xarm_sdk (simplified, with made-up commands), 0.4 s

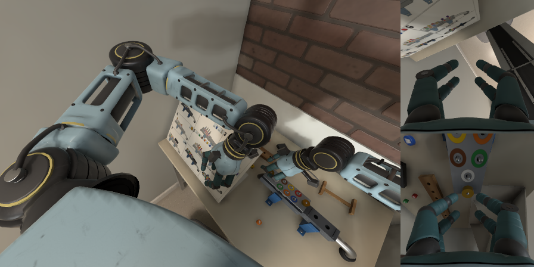R 448 -82 986, 11 32 -94, -95 32 0, 30, tips 18 -23 131, 19 23 131, -19 22 131, -19 -22 131. L 273 89 1082, -23 25 -94, -72 -69 -1, 30, tips 18 23 131, 19 -23 131, -19 -23 131, -19 23 131. Base. Camera 118 37 1497, 52 31 -80, 50 -86 0
right.set_servo_cartesian([448.0, -82.3, 985.6, -179.8, 19.7, -108.5])
right.set_gripper_position(227)
right.move_thumb(18.4, -23.0, 131.2)
right.move_index(18.6, 22.9, 130.8)
right.move_middle(-18.6, 22.3, 130.7)
right.move_ring(-18.6, -22.2, 130.8)
left.set_servo_cartesian([272.7, 89.0, 1081.9, -179.6, 20.0, -46.0])
left.set_gripper_position(227)
left.move_thumb(18.4, 23.2, 131.5)
left.move_index(18.6, -22.9, 130.8)
left.move_middle(-18.6, -22.9, 131.1)
left.move_ring(-18.6, 22.9, 131.2)
base.move(0.0, 0.0, 0.0)

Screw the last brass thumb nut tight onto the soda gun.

right.set_servo_cartesian([437.8, -81.2, 976.8, -179.9, 20.1, -69.1])
right.set_gripper_position(229)
right.move_thumb(18.3, -22.7, 131.2)
right.move_index(18.6, 22.6, 130.9)
right.move_middle(-18.6, 22.9, 130.7)
right.move_ring(-18.6, -22.0, 130.9)
left.set_servo_cartesian([272.7, 89.1, 1081.9, -179.6, 20.0, -46.0])
left.set_gripper_position(226)
left.move_thumb(18.4, 23.1, 131.5)
left.move_index(18.6, -23.0, 130.8)
left.move_middle(-18.6, -22.1, 130.3)
left.move_ring(-18.6, 22.8, 131.2)
base.move(-0.1, 0.0, 0.0)
